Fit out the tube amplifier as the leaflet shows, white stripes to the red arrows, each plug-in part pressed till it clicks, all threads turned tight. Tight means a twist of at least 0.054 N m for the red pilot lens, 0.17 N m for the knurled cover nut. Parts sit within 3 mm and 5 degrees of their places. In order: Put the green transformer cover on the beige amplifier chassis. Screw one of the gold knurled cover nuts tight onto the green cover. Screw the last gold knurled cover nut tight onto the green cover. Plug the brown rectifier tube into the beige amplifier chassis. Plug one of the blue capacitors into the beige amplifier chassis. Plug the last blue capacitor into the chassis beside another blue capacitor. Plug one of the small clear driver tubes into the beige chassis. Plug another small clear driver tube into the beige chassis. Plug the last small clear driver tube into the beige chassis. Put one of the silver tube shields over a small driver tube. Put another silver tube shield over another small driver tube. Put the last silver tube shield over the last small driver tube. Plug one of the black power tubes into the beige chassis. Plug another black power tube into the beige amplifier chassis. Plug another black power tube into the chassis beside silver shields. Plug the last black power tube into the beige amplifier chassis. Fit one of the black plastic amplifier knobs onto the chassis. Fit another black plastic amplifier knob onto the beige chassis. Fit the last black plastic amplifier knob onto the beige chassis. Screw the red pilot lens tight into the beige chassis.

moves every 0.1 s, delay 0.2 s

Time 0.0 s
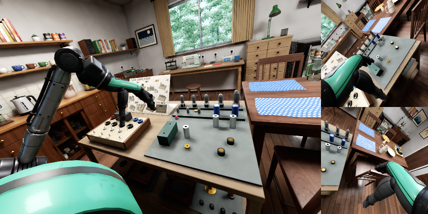C524 R566521293500600501578500563096t515488623i521606624m504606625r487607622l472604602e582498202 L473542338500600500422500437096t515512623i521394624m504394625r487393622l472396602e396551302 E553515

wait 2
Ri501500500r500489501l500498501
Ri502500500m501500500r500458494l502476507
Ri502500500m502500500r502437467l506446496
Rm502500500r503449447l507439468
Rr502476456l505461455
Rl501489465
Rr500500496l500501484
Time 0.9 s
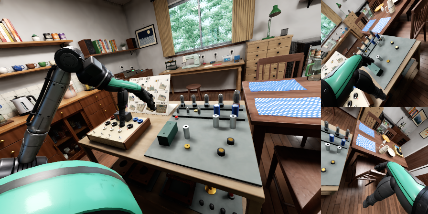C524 R566521293500600501578500563096t515488623i523606624m506606625r490540580l478541587e582498202 L473542338500600500422500437096t515512623i521394624m504394625r487393622l472396602e396551302 E553515

Rr500500498l500501494
R499497499r500501496l501500497 L500497499
R499490499e499495500 L499491499e505501507
R498482499501500499500r500500498e498488500 L498484499500500499500e507497510
R498476499r500500499e496481498 L498478499e506489509
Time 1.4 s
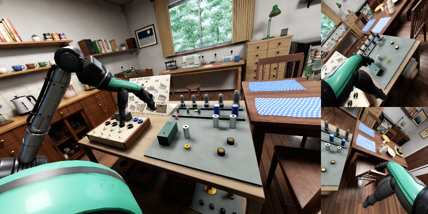C524 R566521293500600500578500563096t515488623i523606624m506606625r490540567l479539560e582498202 L473541338500600500422500437096t515512623i521394624m504394625r487393622l472396602e397552303 E553515

R498474498e494479498 L499474498e507483510
R499474499e493479499 L500473499501500500500e506481509
R501480500e495481499 L501479501e503482505
R501482500e496482498 L501482501e501483502
R500481500e495480498 L500481500e501482502
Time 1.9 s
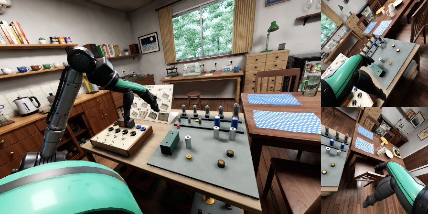C522 R572521297501600501578498562096t515488623i523606624m506606625r490540566l479539560e584501206 L478542342501600501422502438096t515512623i521394624m504394625r487393622l472396602e406558313 E553515

R500481500e495480498 L500481499e502482502
R500480500e495480499 L500480500e502481502
R501481500e495481498 L501480500e501481501
R501482500e496482499 L501482500e502482502
R501484500e496483499 L501483500499500500500e503484502
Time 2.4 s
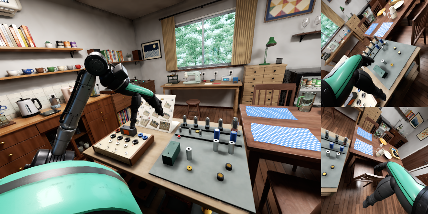C520 R577524300501600501578498562096t515488623i523606624m506606625r490540566l479539560e586503208 L484545346501600501421501438096t515512623i521394624m504394625r487393622l472396602e412561319 E553515

R501483501500500500500e496483500 L501482501e504484503
R501486501499500501500e497485500 L501485501500500501500e505487502
R501492501e499487499 L501491500e505492500
Re501494499 L501497500e505500501
R501501500
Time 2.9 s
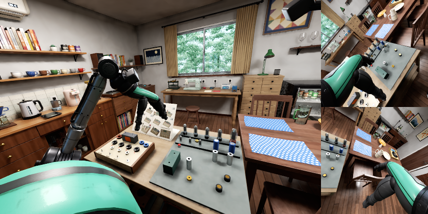C519 R582527304500600500579500562096t515488623i523606624m506606625r490540566l479539560e588506211 L489548350500600501421500438096t515512623i521394624m504394625r487393622l472396602e419565323 E553515

hold
hold
hold
B500500501
B501501505
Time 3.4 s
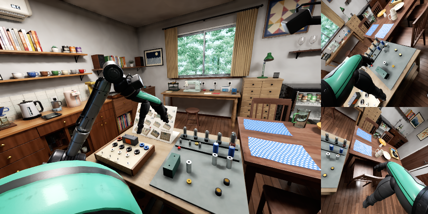C519 R583529304500600500579500562096t515488623i523606624m506606625r490540566l479539560e589508211 L489549350500600501421500438096t515512623i521394624m504394625r487393622l472396602e420567324 E553515

B503504512
B506506520
B508508528
B510511535
B511513542
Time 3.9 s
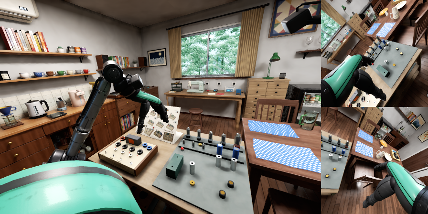C518 R583529304500600501579499562096t515488623i523606624m506606625r490540566l479539560e589508213 L489549350500600501421500438096t515512623i521394624m504394625r487393622l472396602e419567324 E553515

B513515549
B515517556
L500500501 B516518561
B517520566
B519522571
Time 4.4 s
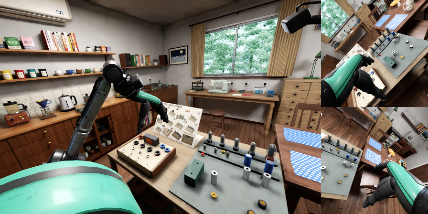C518 R583529304500600501579500562096t515488623i523606624m506606625r490540566l479539560e589508215 L489549350500600501421500438096t515512623i521394624m504394625r487393622l472396602e418567324 E553515

B520523575
B520524578
B521525580
B522525582
B522526583
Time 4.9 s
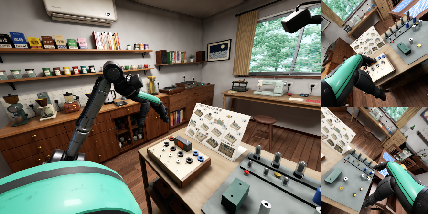C519 R583529304500600500579500562096t515488623i523606624m506606625r490540566l479539560e589508216 L490549350500600501421500438096t515512623i521394624m504394625r487393622l472396602e417567323 E553515

B521526583
R499499500 B521526582
B521525581
B521524580
B520524577
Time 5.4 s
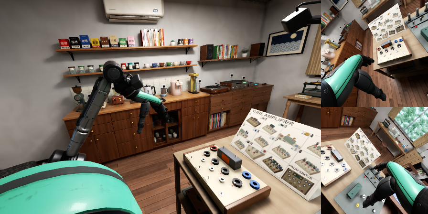C519 R583529304500600500579500562096t515488623i523606624m506606625r490540566l479539560e589508216 L490549350500600501421500438096t515512623i521394624m504394625r487393622l472396602e417567323 E553515

B519523573
B518521569
B517519565
B516518559
B514516553
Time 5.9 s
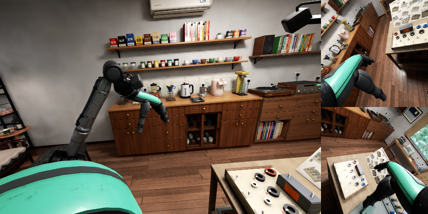C519 R583529304500600500579500562096t515488623i523606624m506606625r490540566l479539560e589508214 L490549350500600501421500438096t515512623i521394624m504394625r487393622l472396602e418567323 E553515

B513514547
B511512540
B509510532
B507508525
B505505518
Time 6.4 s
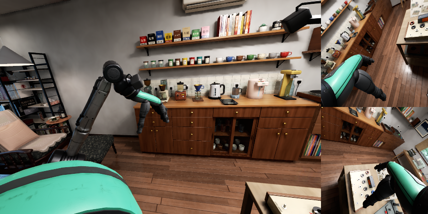C519 R583529304500600500579500562096t515488623i523606624m506606625r490540566l479539560e589508212 L490549350500600501421500438096t515512623i521394624m504394625r487393622l472396602e419567323 E553515

B503503510
hold
hold
hold
hold
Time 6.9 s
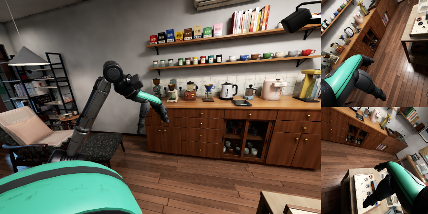C519 R583529304500600500579500562096t515488623i523606624m506606625r490540566l479539560e589508211 L490549350500600501421500438096t515512623i521394624m504394625r487393622l472396602e420567324 E553515

hold
E499500
E489503
E468508
E440515
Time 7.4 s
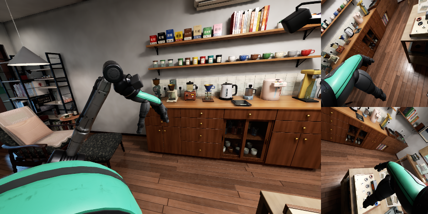C519 R582529305500600500578500563096t515488623i523606624m506606625r490540566l479539560e589508212 L488549350500600501422500438096t515512623i521394624m504394625r487393622l472396602e419567323 E552515

E411522
E384528
E362534
E346538
E336540
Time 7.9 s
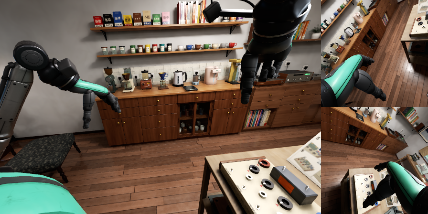C527 R536525335500600500540500592096t515488623i523606624m506606625r490540566l479539560e586505256 L432546331500600501460500408096t515512623i521394624m504394625r487393622l472396602e384564275 E524522

E334540
E339539
E351537
E369532
E393526
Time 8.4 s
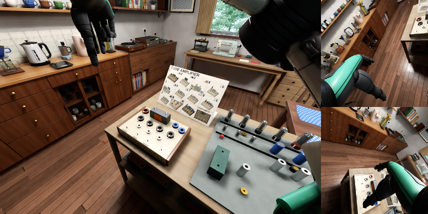C539 R441521326500600500455500589096t515488623i523606624m506606625r490540566l479539560e533500314 L377541244499600500545500411096t515512623i521394624m504394625r487393622l472396602e389559171 E474534

E422519
E453512
hold
hold
hold
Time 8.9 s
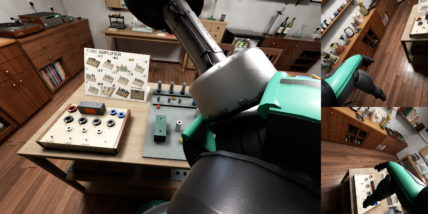C544 R406519295500600500423500563096t515488623i523606624m506606625r490540566l479539560e496498321 L381539194499600500577500436096t515512623i521394624m504394625r487393622l472396602e422558132 E450540

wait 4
R500500499499500500500
R500502496497500500500
R499505492493499501500
R498507487489498501500
R498508482485498501500e500507505
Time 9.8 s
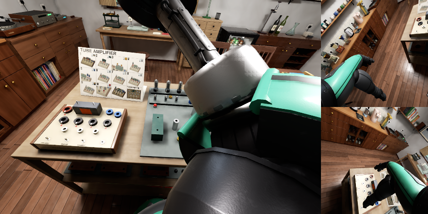C544 R405520293499600497422502563096t515488623i523606624m506606625r490540566l479539560e495500322 L381539193499600500578500437096t515512623i521394624m504394625r487393622l472396602e422558131 E450540

R499508477481499501500e501508506
R500507473477499501500e500511507
R500505469472500501500e500516509
R501500466468501500500e501518510
R503495464464501498500e501519510
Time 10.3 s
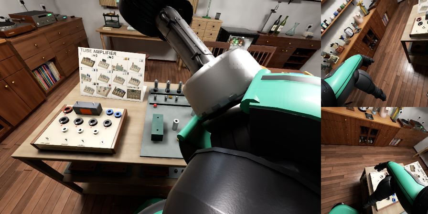C544 R405524280498593463421521557096t515488623i523606624m506606625r490540566l479539560e495505326 L381540193499600500578500437096t515512623i521394624m504394625r487393622l472396602e422558131 E450540

R505488463460502497500e503520511
R507480465456504495500e505522512
R509472471453505492500e505525512
R509463479450506489500e506528512
R507455489447507486500e506531511
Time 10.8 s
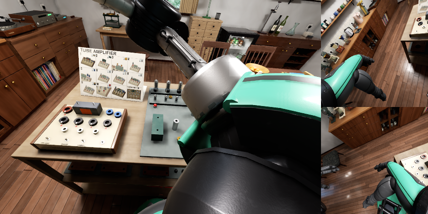C544 R407516258499544410426560530096t515488623i523606624m506606625r490540566l479539560e496517331 L381539193499600500578500437096t515512623i521394624m504394625r487393622l472396602e422558131 E450540

R506450503445507482500e509533511
R504448518443506478500e511533510
R501449533441504475500e511533508
R498455549440503473500e515535508
R494465563439501470500e515535506
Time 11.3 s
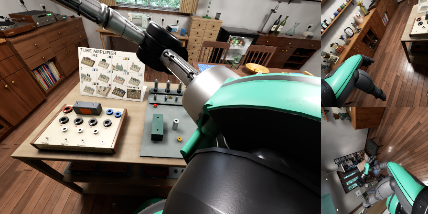C544 R410484261481442421456577454096t515488623i523606624m506606625r490540566l479539560e501533337 L381540193499600500578500437096t515512623i521394624m504394625r487393622l472396602e422558131 E450540

R491478574438499468500e518535505
R490494581437497467500e520535503
R489511584437494466500e521534502
R490527582436492467500e522533500
R492543578436492468500
